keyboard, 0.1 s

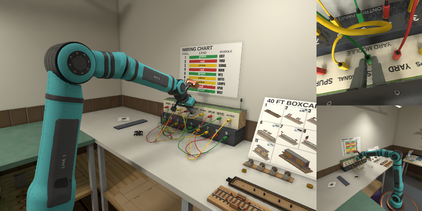R 204 275 1084, 50 71 49, -70 0 71, 11. Camera 417, 0 21 98, 100 0 0

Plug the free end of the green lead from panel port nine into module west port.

> d2 w1 x11
